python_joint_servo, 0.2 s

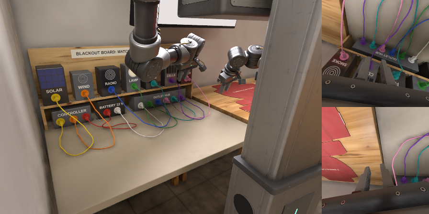R joints 0 29 -25 115 -30 -83 51, 430 -284 131, 44 -18 -88, -14 95 -26, 25. L joints 31 -3 -67 88 14 -86 65, 520 -75 194, 54 -7 -84, -15 97 -17, 25. Torso joints 917. Base. Camera -355 434 437, 84 -38 -38, -40 -92 2
right.servo_j([-0.002, 0.501, -0.435, 2.005, -0.530, -1.452, 0.891])
right.gripper.move(0.025)
left.servo_j([0.542, -0.045, -1.173, 1.529, 0.251, -1.494, 1.137])
left.gripper.move(0.025)
torso.move(0.917)
base.move(0.000, 0.000, 0.000)

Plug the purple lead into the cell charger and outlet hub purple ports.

finish()
